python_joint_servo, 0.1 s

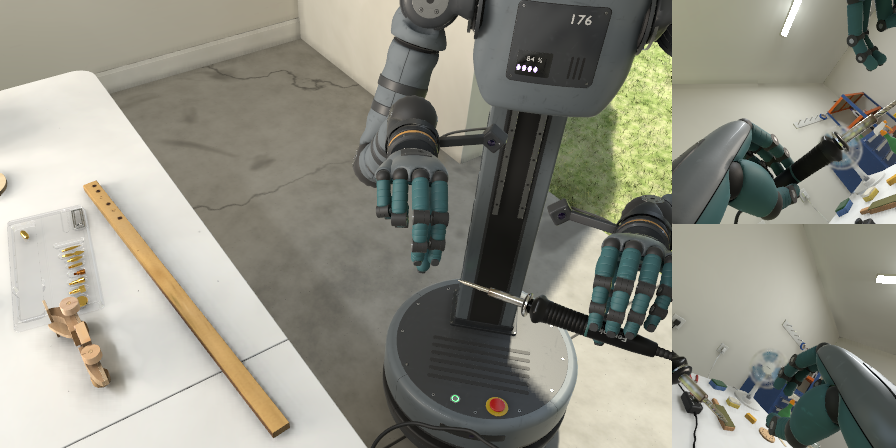R joints 18 13 -9 129 3 -52 13, 535 -129 259, 82 12 -57, 56 8 82, 27, tips 15 24 124, 24 66 125, 6 66 125, -10 40 66, -21 39 59. L joints 45 41 -65 113 131 47 -88, 562 57 226, 91 -20 -37, -33 18 -93, 15, tips 15 -30 124, 21 -61 125, 4 -61 125, -12 -59 122, -28 -57 109. Torso joints 636. Camera 1064 -105 771, -73 -17 -67, -22 98 0
right.servo_j([0.318, 0.222, -0.164, 2.256, 0.048, -0.915, 0.233])
right.gripper.move(0.027)
right.move_thumb(0.015, 0.024, 0.124)
right.move_index(0.024, 0.066, 0.125)
right.move_middle(0.006, 0.066, 0.125)
right.move_ring(-0.010, 0.040, 0.066)
right.move_little(-0.021, 0.039, 0.059)
left.servo_j([0.788, 0.713, -1.134, 1.967, 2.287, 0.817, -1.544])
left.gripper.move(0.015)
left.move_thumb(0.015, -0.030, 0.124)
left.move_index(0.021, -0.061, 0.125)
left.move_middle(0.004, -0.061, 0.125)
left.move_ring(-0.012, -0.059, 0.122)
left.move_little(-0.028, -0.057, 0.109)
torso.move(0.636)

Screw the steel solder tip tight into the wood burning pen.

right.servo_j([0.324, 0.223, -0.170, 2.255, 0.043, -0.923, 0.235])
right.gripper.move(0.020)
right.move_thumb(0.015, 0.029, 0.124)
right.move_index(0.023, 0.064, 0.125)
left.servo_j([0.738, 0.569, -1.151, 1.927, 2.131, 0.993, -1.593])
left.gripper.move(0.001)
left.move_thumb(0.016, -0.051, 0.118)
left.move_index(0.020, -0.050, 0.122)
left.move_middle(0.004, -0.055, 0.123)
left.move_ring(-0.012, -0.057, 0.121)
